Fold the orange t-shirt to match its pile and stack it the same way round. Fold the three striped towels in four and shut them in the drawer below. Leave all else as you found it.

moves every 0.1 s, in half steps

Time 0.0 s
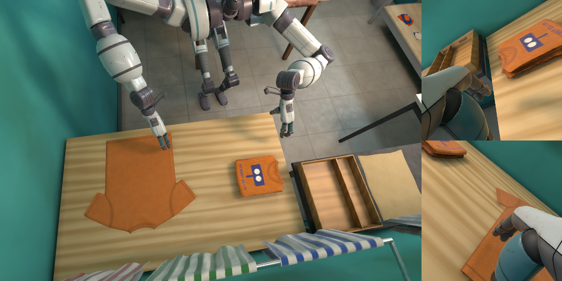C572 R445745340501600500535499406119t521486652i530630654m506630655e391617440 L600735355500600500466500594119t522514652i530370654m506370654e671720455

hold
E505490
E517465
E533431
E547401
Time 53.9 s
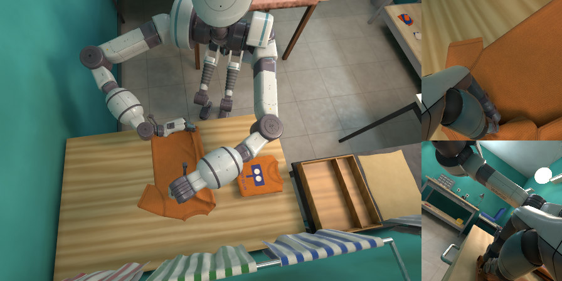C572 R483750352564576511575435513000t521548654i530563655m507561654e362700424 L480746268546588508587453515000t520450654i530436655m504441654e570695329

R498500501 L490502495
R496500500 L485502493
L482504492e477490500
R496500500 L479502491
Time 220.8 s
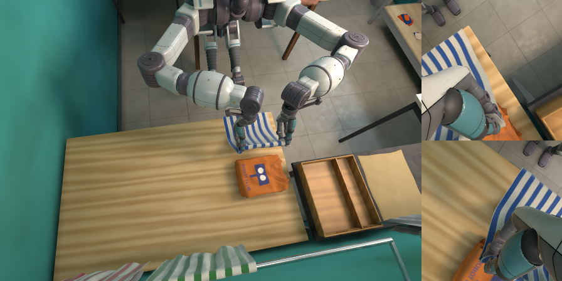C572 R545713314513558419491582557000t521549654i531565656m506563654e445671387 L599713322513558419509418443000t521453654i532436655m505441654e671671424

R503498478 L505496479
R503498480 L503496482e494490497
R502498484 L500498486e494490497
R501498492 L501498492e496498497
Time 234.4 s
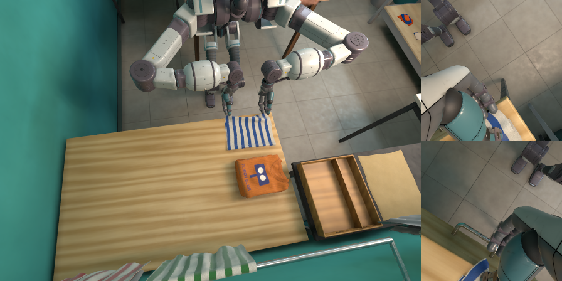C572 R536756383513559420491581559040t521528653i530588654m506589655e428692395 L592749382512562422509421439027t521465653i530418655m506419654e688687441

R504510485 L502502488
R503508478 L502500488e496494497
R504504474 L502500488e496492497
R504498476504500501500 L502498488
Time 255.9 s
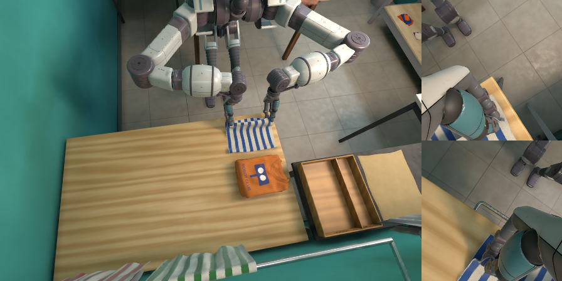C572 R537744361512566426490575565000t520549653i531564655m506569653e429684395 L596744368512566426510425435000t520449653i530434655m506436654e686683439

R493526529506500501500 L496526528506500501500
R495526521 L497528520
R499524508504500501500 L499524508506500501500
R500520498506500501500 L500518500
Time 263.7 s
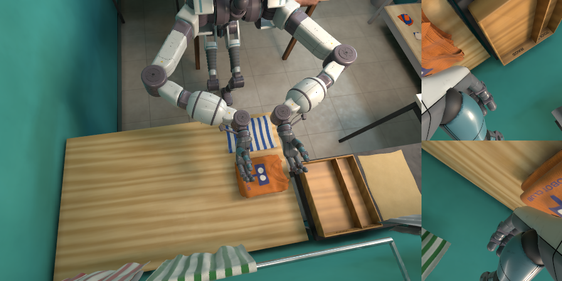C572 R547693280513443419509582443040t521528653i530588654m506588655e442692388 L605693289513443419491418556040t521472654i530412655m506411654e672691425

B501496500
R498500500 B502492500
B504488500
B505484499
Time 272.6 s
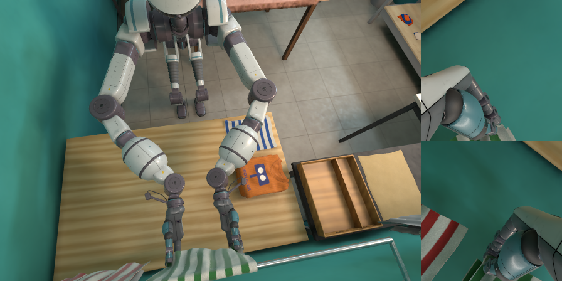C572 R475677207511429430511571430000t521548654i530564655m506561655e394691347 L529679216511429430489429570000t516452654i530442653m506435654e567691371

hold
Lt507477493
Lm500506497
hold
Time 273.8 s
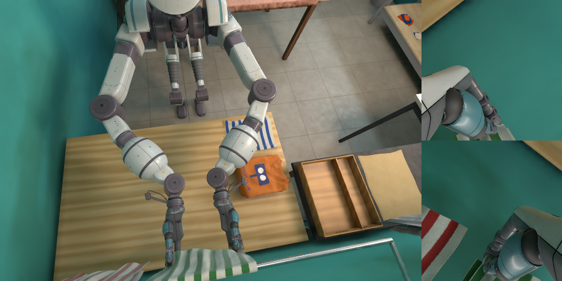C572 R475677207511429430511571430000t521548654i530564655m506561655e394691347 L529679216511429430489429570000t515451654i530443653m506434655e567691371

R497476520508500501500 L499474520508500501500
R495458534514500502500 L499456532512500502500
R496450542516500502500 L498448540516500502500
R494446544518500503500 L496444542518500503500
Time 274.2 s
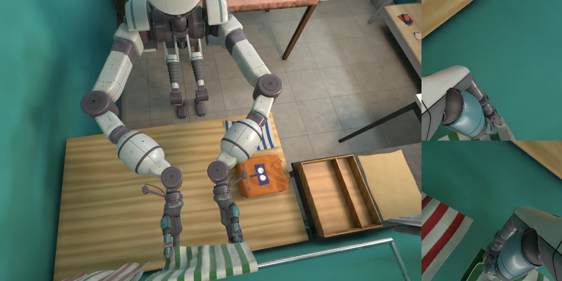C572 R474671213512435425510576436000t521548654i530564655m506561655e387684348 L529673221512435425490424564000t515451654i530443653m506435655e573684374

R494450542518500503500 L496446542518500503500
R494450542520500503500 L496450540518500503500e529440520
R494452542520500503500e469436516 L498450540518500503500e527436522
R494450544518500503500e473434516 L498448542518500503500e523438522
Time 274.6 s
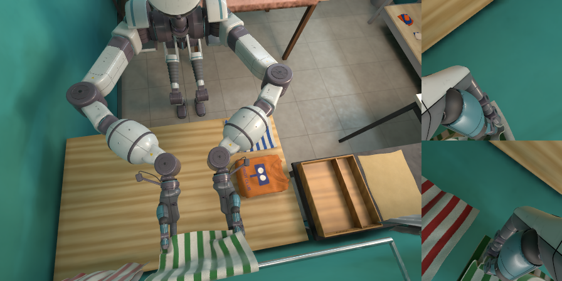C572 R473662221513446417508584446000t521548654i530564655m506561655e380672351 L528663229513445418491417554000t515451654i530443653m506435655e580672379

R494448544518500503500e475440517 L498446544518500503500e523446524
R493450546520500503500e479444517 L496450544520500503500e519450521
R494450544522500503500e489466508 L498448542520500505500e515448522
R496446544522500503500e487440518 L498446544521500505500
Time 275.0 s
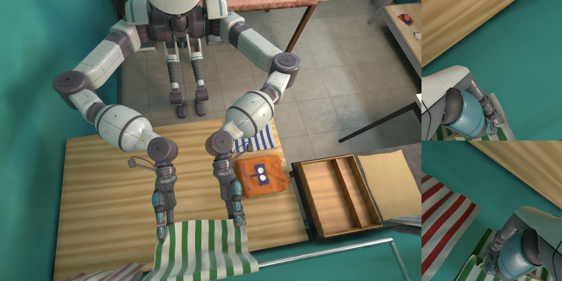C572 R471652230514457411507590457000t521548654i530564655m506561655e375662354 L528653238514456411493410543000t515451654i530443653m506435654e584662383

R494446544524500503500 L497444546522498503500
R493438546522500503500 L497444546522498503500
R493448548524500503500 L497442546522500503500
R493454546524500503500 L497450546523500505500
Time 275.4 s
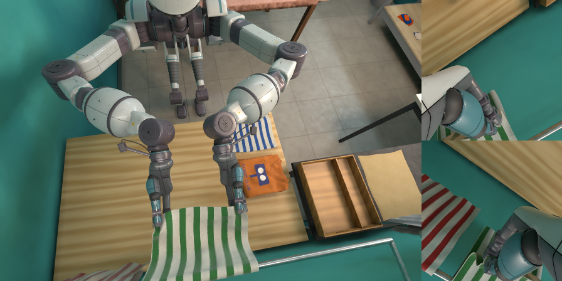C572 R470642239515471406504596471000t521548654i530564655m506561655e373650358 L527643247515470406495405530000t515452654i530443653m506435654e586652388

R493460546524500503500 L497458546524500503500
R495468548524500503500 L495466550524500503500e501458518
R493476551524502503500 L495472552524498503500e500462516
R492482555524502503500 L492480553524498503500e502468516
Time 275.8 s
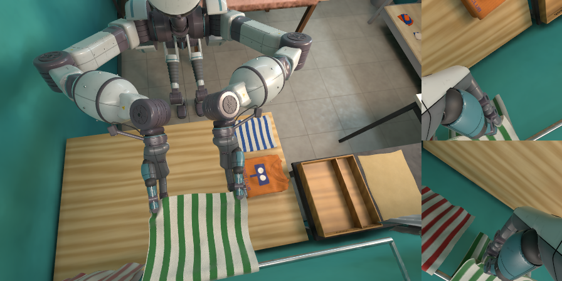C572 R469636249516487402502599487000t521548654i530564655m506561655e372643361 L526636258515486402498401514000t515452654i530443653m506435654e587644392

R492484557524500503500 L492484555526498504500e500472514
R492488557526500504500 L492486557525500506500e500472514
R491488559526502504500e499488506 L489486559525500506500
R491488561526502504500e502502498 L491490561526498504500
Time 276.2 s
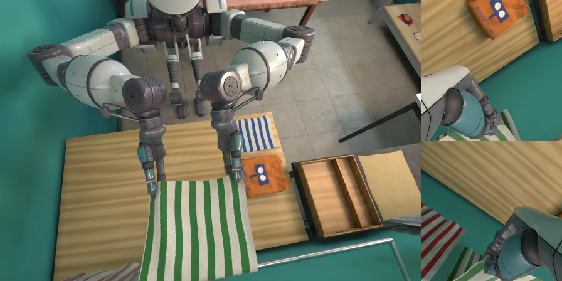C572 R467634261516503401499600503000t521548654i530564655m506561655e370638364 L524635269515503401501400497000t515452654i530444653m506435654e587639395

R491492561526500504500 L491488561526498504500
R489494559526500504500 L491492559526498504500e496500497
R489494559526502504500 L491492559526498504500e497508493
R491496559524502503500 L491498559524498503500
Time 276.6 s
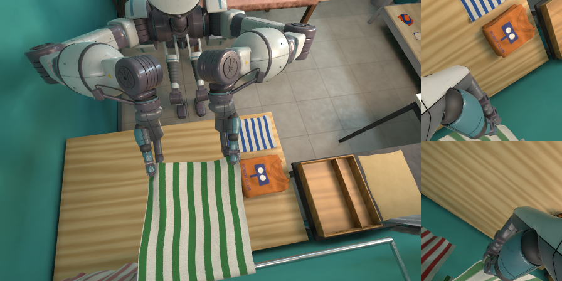C572 R464633274516521403496598520000t521548654i530564655m506561655e370637365 L522633282515520403503402480000t515452654i530444653m506435654e587637395

R494500558522502503500 L491500559522498503500
R491506559520502503500 L491504559521500505500
R489510559520502503500 L491508559521500505500
R489514559522500503500i499486495e491492509 L494514558520498503500
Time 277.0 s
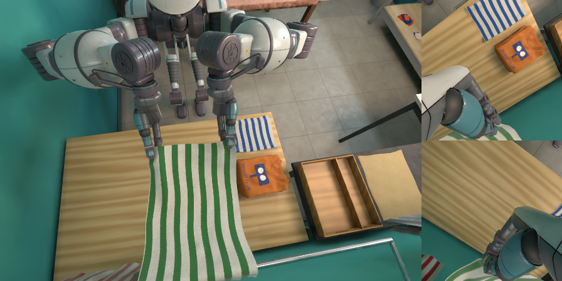C572 R463635286515534407494594533000t521548654i530564655m506561655e368635366 L520635295514534407505406466000t515452654i530444652m506435654e588636397

R492518555522500503500 L492520557520498503500
R492522553520500503500 L492522555520498503500e507494509
R493524549520502503500 L493524551520498503500e506486513
R491528545520502503500 L493526546520498503500e506488513
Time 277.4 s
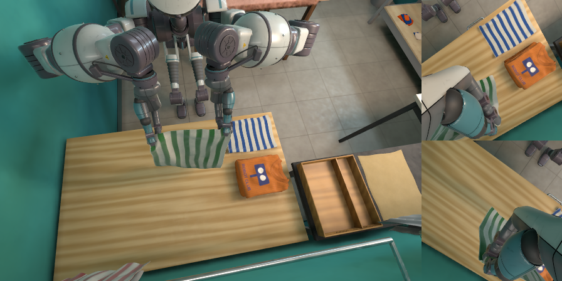C572 R461639298514546412492589546000t521548654i531563655m506561655e366634367 L518639306514546412507411455000t515452654i530444652m506435654e590635399

R494532542518500503500 L494532542520500503500e505500505
R495542538518500503500 L495542538518500503500e510512501
R495546532516500502500 L495546532516500504500
R496544526514502502500e490506503 L496544526514498504500
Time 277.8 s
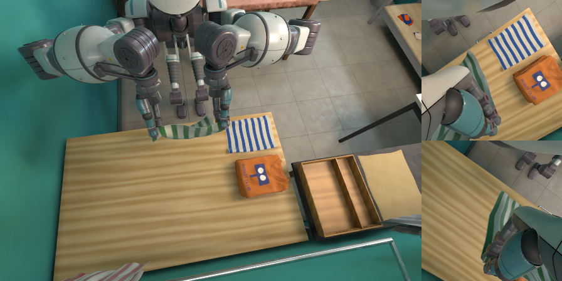C572 R460647306513556418491583555000t521548654i531563655m506561655e364637367 L517647315513556418508417445000t515452654i530444652m506436654e592636400

R497534518510502501500e491500505 L497534518512498502500
R499516510506500501500e495498503 L497518510
Re500500500
R498502498502500498500
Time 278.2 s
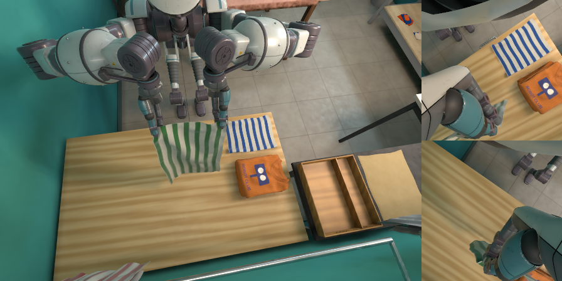C572 R459652309513560421490580559000t521548654i531563655m506561655e363637368 L516652318513560421509420441000t515452654i530444652m506436654e592638399

R500502498
hold
hold
hold
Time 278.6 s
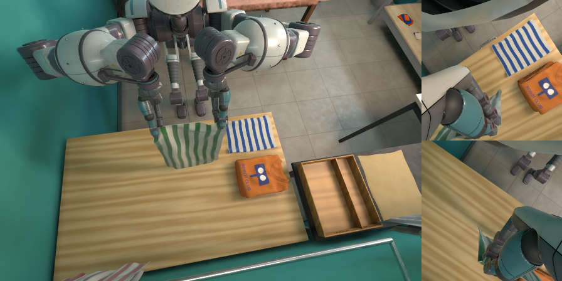C572 R459652308513560421491580559000t521548654i531563655m506561655e363637368 L516652317513560421510420441000t515452654i530444652m506436654e592638399

hold
hold
hold
hold
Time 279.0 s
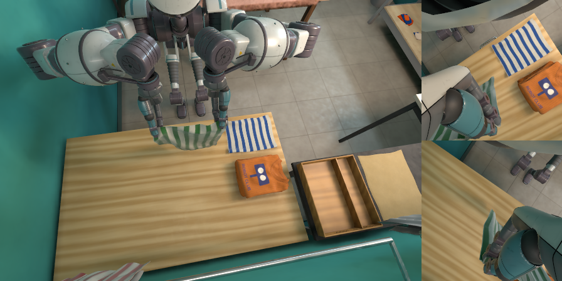C572 R459652308513560421491580559000t521548654i531563655m506561655e363637368 L516652317513560421510420441000t515452654i530444652m506436654e592638399

hold
hold
hold
hold
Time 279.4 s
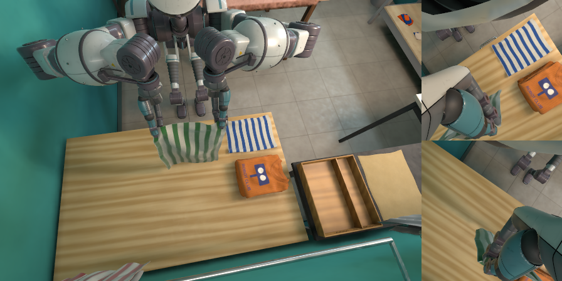C572 R459652308513560421491580559000t521548654i531563655m506561655e363637368 L516652317513560421510420441000t515452654i530444652m506436654e592638399

hold
hold
hold
hold
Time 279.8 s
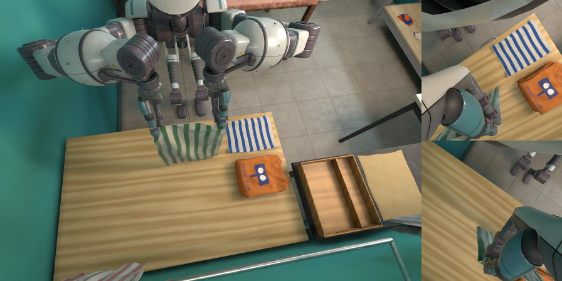C572 R459652308513560421491580559000t521548654i531563655m506561655e363637368 L516652317513560421510420441000t515452654i530444652m506436654e592638399

hold
hold
hold
hold
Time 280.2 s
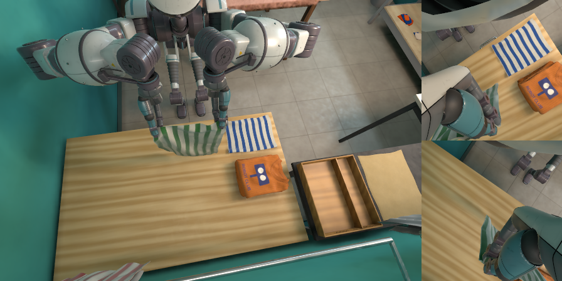C572 R459652308513560421491580559000t521548654i531563655m506561655e363637368 L516652317513560421510420441000t515452654i530444652m506436654e592638399

hold
hold
hold
hold
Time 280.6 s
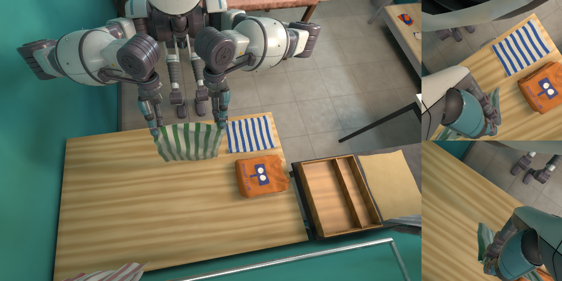C572 R459652308513560421491580559000t521548654i531563655m506561655e363637368 L516652317513560421510420441000t515452654i530444652m506436654e592638399

hold
hold
hold
hold
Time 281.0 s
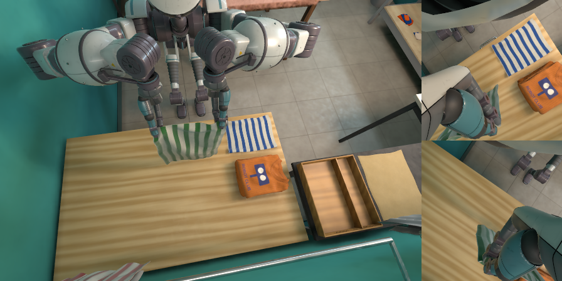C572 R459652308513560421491580559000t521548654i531563655m506561655e363637368 L516652317513560421510420441000t515452654i530444652m506436654e592638399

hold
hold
hold
hold
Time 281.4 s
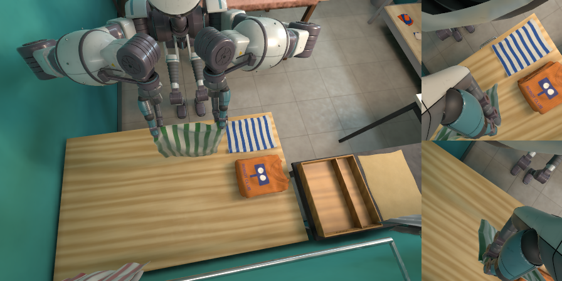C572 R459652308513560421491580559000t521548654i531563655m506561655e363637368 L516652317513560421510420441000t515452654i530444652m506436654e592638399

hold
hold
hold
hold
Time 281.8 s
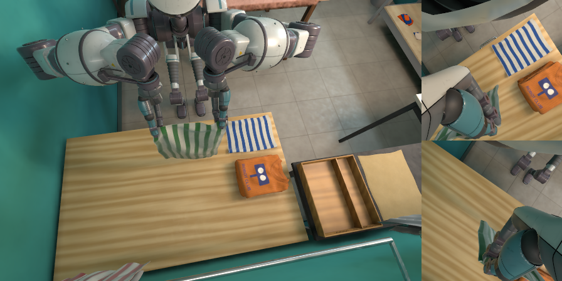C572 R459652308513560421491580559000t521548654i531563655m506561655e363637368 L516652317513560421510420441000t515452654i530444652m506436654e592638399

hold
hold
hold
hold
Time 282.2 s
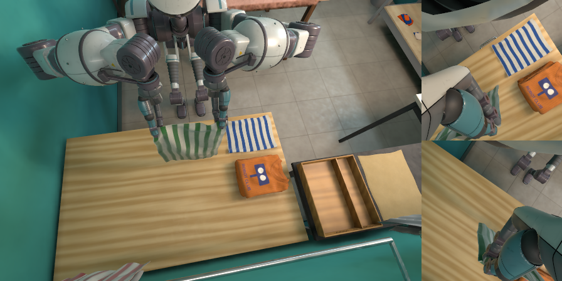C572 R459652308513560421491580559000t521548654i531563655m506561655e363637368 L516652317513560421510420441000t515452654i530444652m506436654e592638399

hold
hold
hold
hold
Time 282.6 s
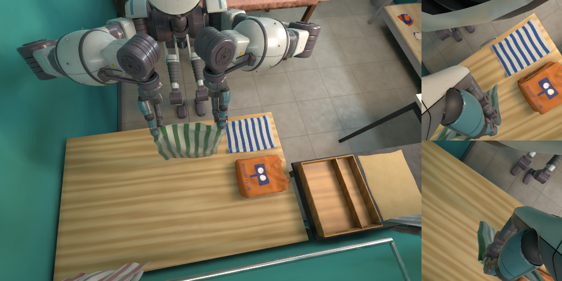C572 R459652308513560421491580559000t521548654i531563655m506561655e363637368 L516652317513560421510420441000t515452654i530444652m506436654e592638399

hold
hold
hold
R500510500 L502510498
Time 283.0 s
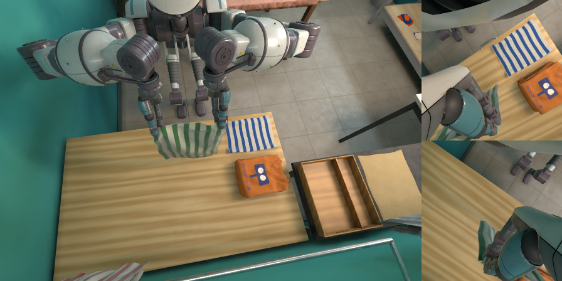C572 R459652308513560421491580559000t521548654i531563655m506561655e363637368 L516652317513560421510420441000t515452654i530444652m506436654e592638399

R500522498 L505520495
R503534494 L506528487
R504536488 L505528479
R505534480 L506526471
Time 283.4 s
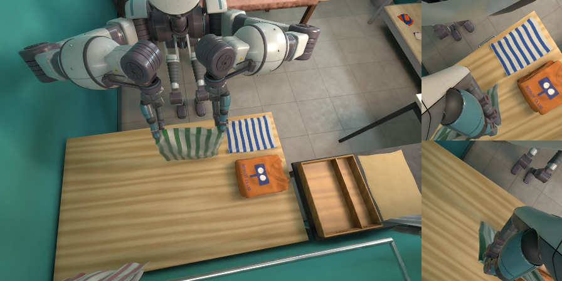C572 R460657307513560421491580559000t521548654i531563655m506561655e362640367 L517656315513560421510420441000t515452654i530444652m506436654e593641398

R504528474 L507522465
R505522466e509506493 L505518462e493506491
R505520462 L505516462
R506516460 L505514462
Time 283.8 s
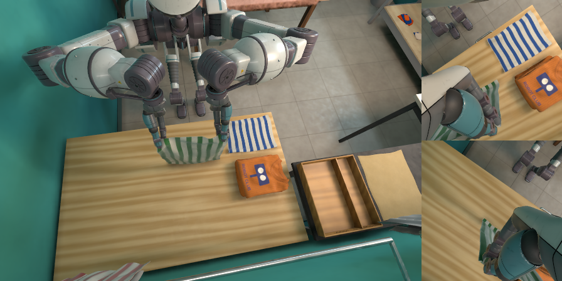C572 R461662301513560421491580560000t521548654i531563655m506561655e364642365 L518660308513560421510420441000t515452654i530444652m506436654e592643396

R505516462 L505514462
R506514460 L506514460
R506516460 L505514462
R506514460 L505516464
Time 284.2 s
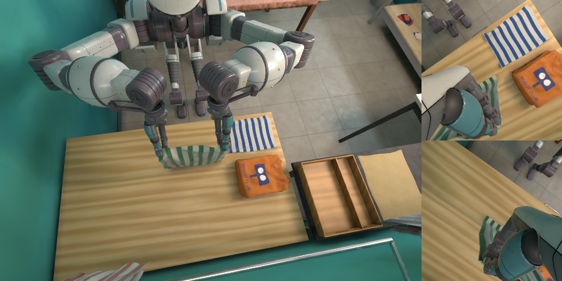C572 R462665293513560421491580560000t521548654i531563655m506561655e367644363 L520663300513560421510420440000t515452654i530444652m506436654e589645393

R505516462e515502492 L505516464e491504491
R505516464 L505518464
R505518464 L507520467
R507522467 L507522469
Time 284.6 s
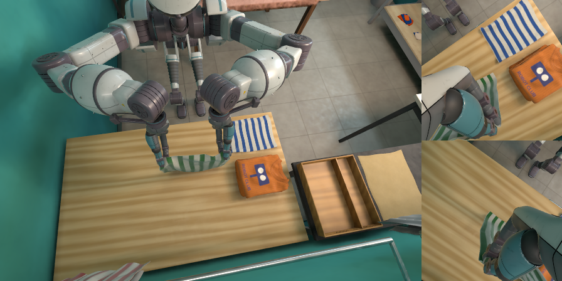C572 R463669286513560421491580560000t521548654i531563655m506561655e370646361 L521667293513560421510420440000t515452654i530444652m506436654e587646391

R507524465500500500500 L505524466
R505524466 L505524466500502500500
R503524466 L505524468
R505526468500500500500 L505526468502500500500
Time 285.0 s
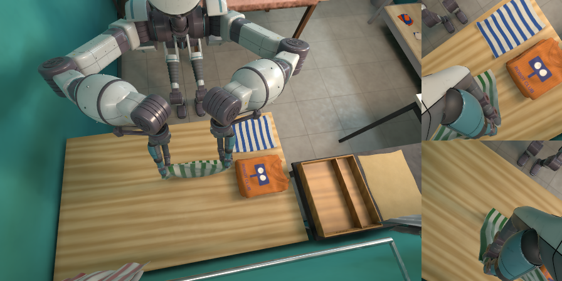C572 R464674279513561422491580560000t521548654i531563655m506561655e373649358 L522672286512561421509420440000t515452654i530444652m506436654e585649388

R507526469e517506492 L505526468e490508488
R507528467 L505528468e488508488
R505526466500500500500 L504526470e491510491
R504528470 L504528470e490512488
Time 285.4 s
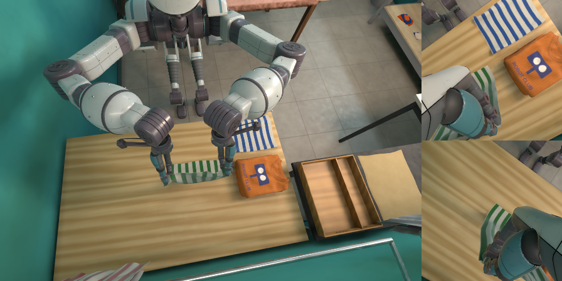C572 R465679272513561422491579560000t521548654i531563655m506561655e376650357 L523677280513561422510421439000t515452654i530444652m506436654e583651386

R504528470 L506526471
R504530470500500500500 L504528470
R505528468 L504528470500500500500
R504530470502500500500 L504528470
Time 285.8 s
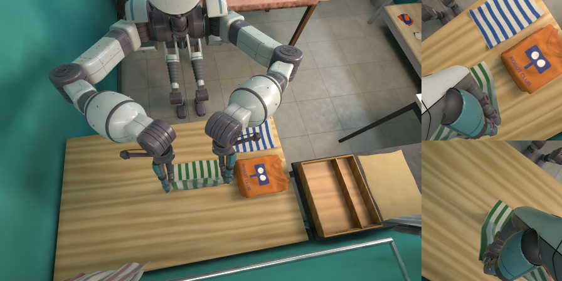C572 R466685266512561422491579561000t521548654i531563655m506561655e380653355 L524683274513561422510421439000t515452654i530444652m506436654e580654383

R504528470 L504528470502500500500
R504528470 L504528470
R505528468 L506528473
R505530468500500500500 L506528473500500500500
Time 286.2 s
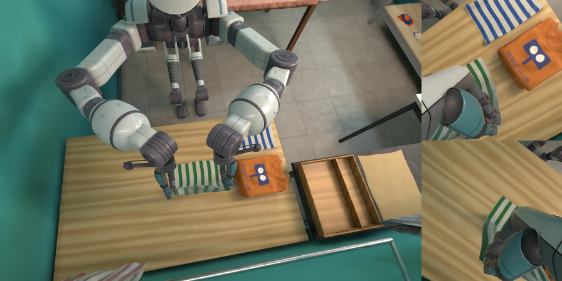C572 R467691259512562423491578561000t521548654i531563655m506561655e384657353 L525688268513562423510422438000t515452655i530444652m506436654e577657380

R506528471502500500500 L504530472
R504530472 L504530470502500500500
R504532472e517508494 L504530472e483510490
R504532472500500500500 L504528472e483506490
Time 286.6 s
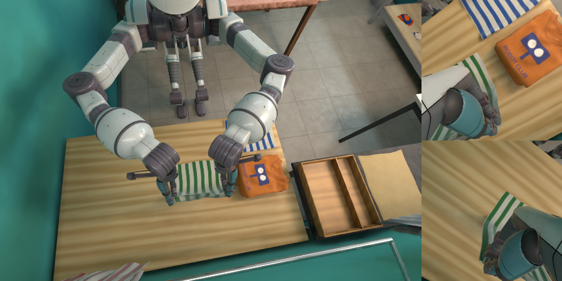C572 R468697254512563424490577563000t521548654i531563655m506561655e388660351 L526695262512563424510423437000t515452655i530444652m506436654e574660378

R506528473 L502530474500500500500
R504532474502500500500 L503532476
R504532472 L506532475
R504534474 L506532475502500500500
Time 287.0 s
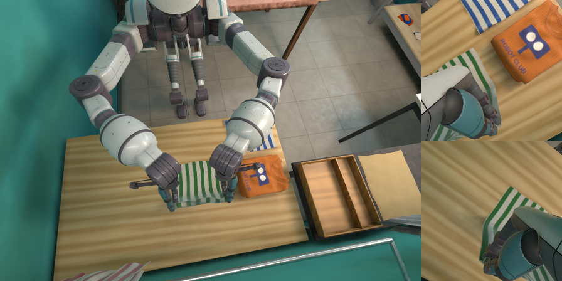C572 R469703248512564424490577563000t521548654i531563655m506561655e392663349 L527701257512564424510423437000t515452655i530444652m506436654e571663375

R505534477 L503532476
R501534480500500500500 L503534480
R501536482 L503534482
R502532486 L502530486
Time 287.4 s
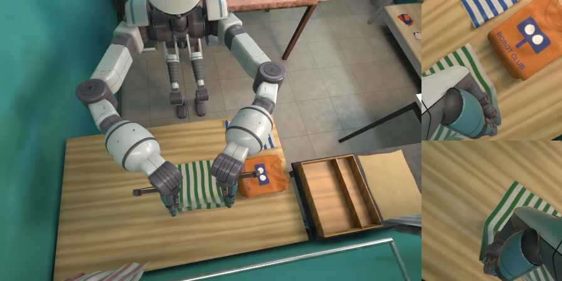C572 R470710244512564424490577564000t521548654i531563655m506561655e396667348 L527708252512565425510424436000t515452655i530444652m506436654e568667373

R504522488 L499522490
R503510494 L501512494
hold
hold
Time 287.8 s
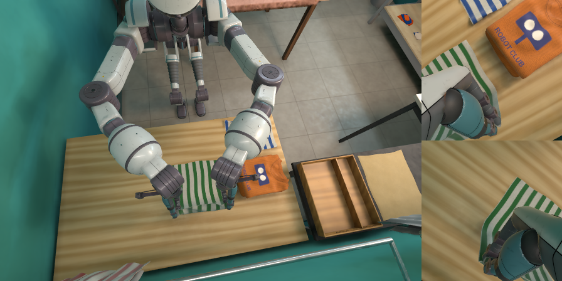C572 R470713242512564424490577563000t521548654i531563655m506561655e397669347 L528711251512564424510423436000t515452655i530444652m506436654e567668372

hold
hold
L500500500
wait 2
R497500508 L501500508
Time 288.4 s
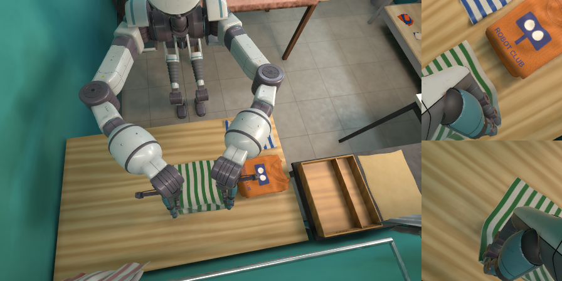C572 R470713242512564424490577563000t521548654i531563655m506561655e397669347 L527711251512564424510423436000t515452655i530444652m506436654e567668372

R495500518e481492503 L499500520
R492500527 L500500530e530496514
R493498535 L499500538e536490519
R490500539 L500500540e536492519
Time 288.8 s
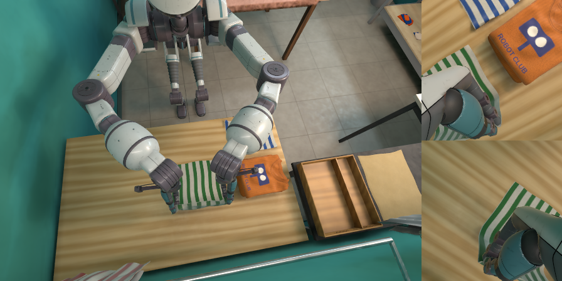C572 R469713248512564424490577563000t521548654i531563655m506561655e392667349 L527711257512564424510423437000t515452655i530444652m506436654e572668375

R490502539 L498502542
R491504537 L501504538
R493504535 L499506538
R493502533 L499506536
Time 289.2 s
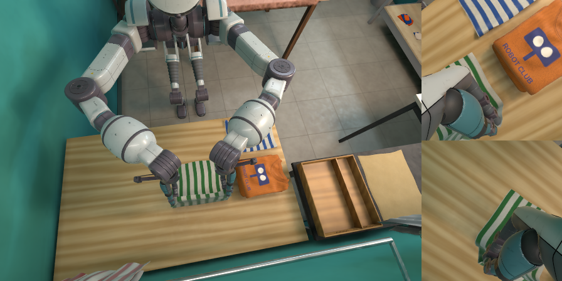C572 R467714255512564424490577563000t521548654i531563655m506561655e384667350 L527711265512564424510423437000t515452655i530444652m506436654e579668379

R493502533 L499504536
R493502533 L499504534
R493504531 L495506532
R493506531 L496510530
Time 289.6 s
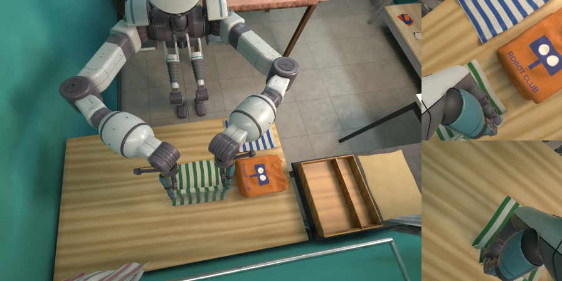C572 R466715262512564424490577563000t521548654i531563655m506561655e379668352 L526712272512564424510423437000t515452655i530444652m506436654e584669382

R494510529 L496514530e520502513
R496514528e481500505 L496516530e518500513
R496520528 L498522530
R496518526 L496522528
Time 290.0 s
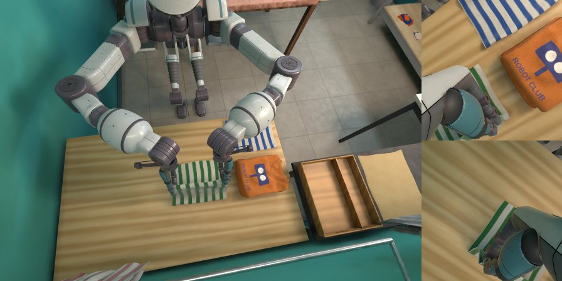C572 R465717268512564424491577563000t521548654i531563655m506561655e374668353 L525716278512564424510423437000t515452655i530444652m506436654e588669384

R494530529 L498532528
R494532525 L496532526
R494532525 L496534526
R496532526 L496534526
